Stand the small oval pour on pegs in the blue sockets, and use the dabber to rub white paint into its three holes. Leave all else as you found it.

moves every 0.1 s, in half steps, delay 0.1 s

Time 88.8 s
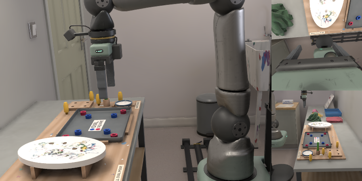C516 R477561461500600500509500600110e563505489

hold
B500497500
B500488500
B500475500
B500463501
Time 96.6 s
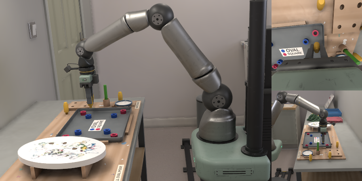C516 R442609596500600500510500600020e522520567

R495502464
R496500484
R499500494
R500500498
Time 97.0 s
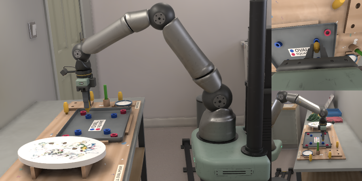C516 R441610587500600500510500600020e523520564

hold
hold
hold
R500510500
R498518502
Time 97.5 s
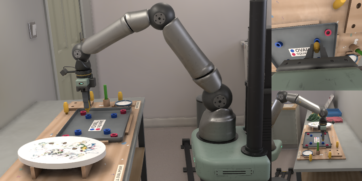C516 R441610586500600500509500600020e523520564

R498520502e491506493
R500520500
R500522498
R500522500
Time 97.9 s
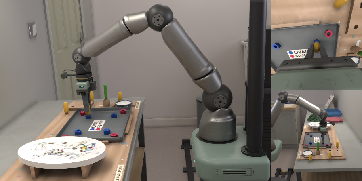C516 R441614587500600500509500600020e521521563

R500524500
R500524500
hold
hold
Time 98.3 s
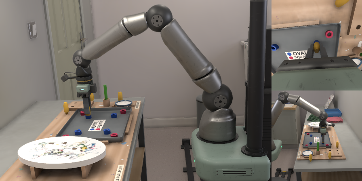C516 R441616587500600500509500600020e520521563

R500510500500500500516
R500506500500500500524
R500502500
R500492500
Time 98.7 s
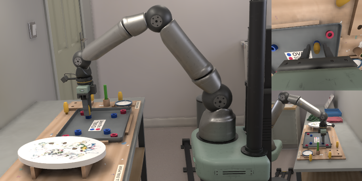C516 R441617587500600500509500600044e520521563

R500482500
R498468500
R492444505
R483430514
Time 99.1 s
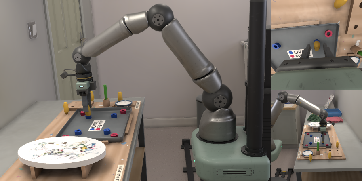C516 R441612587500600500509500600044e521520563

R463446530
R440474544
R423498556
R421510560
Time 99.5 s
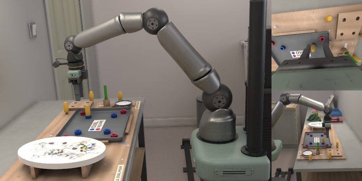C516 R433602593500600500509500600044e517524566

R427516555
R436514546
R457510530
R476506518
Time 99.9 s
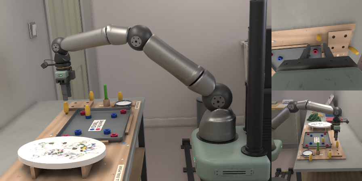C516 R416605605501600500510500600044e501539574

R489500507
R492502505
hold
hold
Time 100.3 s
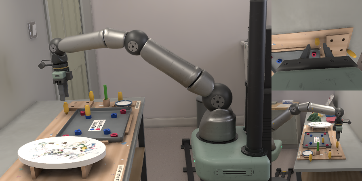C516 R413605607500600500509500600044e498544576

hold
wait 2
R502514500
R502530502
R502546502
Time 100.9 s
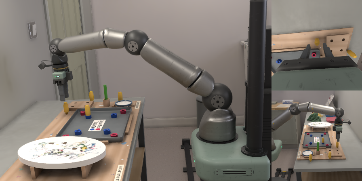C516 R413606607500600500509500600044e498544576

R502552500
R500540500
R500524500
R500510502
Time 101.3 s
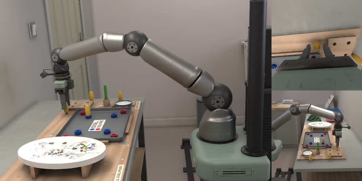C516 R413616607500600500509500600044e497545576

R500502500
R500500500
hold
R500500500500500500460
R500500500500500500460
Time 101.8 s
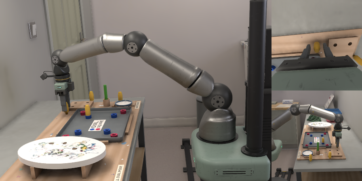C516 R414618607500600500509500600044e497545576

R500500500500500500463
hold
R500496500
R500484498
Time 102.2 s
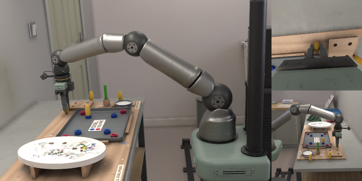C516 R414618607500600500509500600020e497545576

R503468494
R511454471
R521450446
R528468421
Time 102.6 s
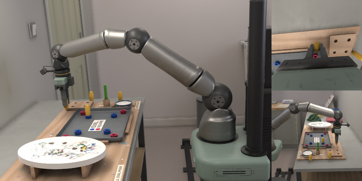C516 R415610603500600500509500600020e499542574

R533492404
R536504396
R538504398
R536504398
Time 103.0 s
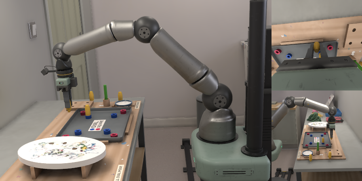C516 R423608582500600500509500600020e508531564

R536506398
R536506398
R537504400
R533504406
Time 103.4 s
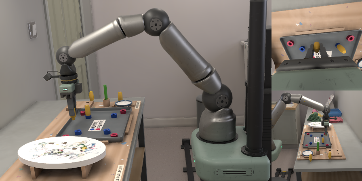C516 R431609559500600500510500600020e517524555

R528504419
R519504444
R511502467
R507502485
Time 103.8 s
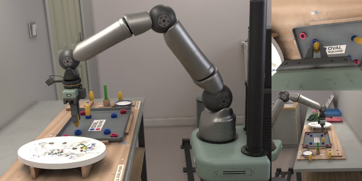C516 R437610544500600500509500600020e522521549

R503500494
R500500498
hold
R500500500
hold
